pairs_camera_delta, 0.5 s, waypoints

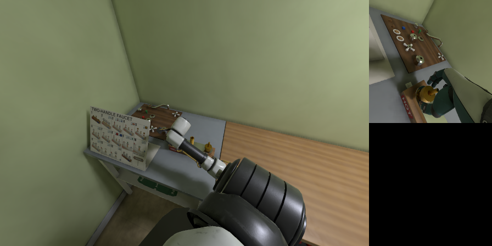R -50 91 778, 0 74 68, -19 -66 72, 48, tips 15 15 124, 24 78 126, 6 78 126, -10 41 64, -21 39 59. Base. Head -48 42. Camera 689, 0 -74 -67

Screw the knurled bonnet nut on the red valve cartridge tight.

position x=+2 y=+0 z=+0 rotation rx=-0.4 ry=-31.7 rz=-29.1 grip=-8 thumb thumb_x=+0 thumb_y=+6 thumb_z=+0 index index_x=+0 index_y=-7 index_z=+0 middle middle_x=+0 middle_y=-6 middle_z=+0 ring ring_x=+0 ring_y=-1 ring_z=+1 little little_x=+0 little_y=+0 little_z=+1 | base forward=+0 left=+0 turn_left=+0.0 | head pan=+0.1 tilt=+0.0
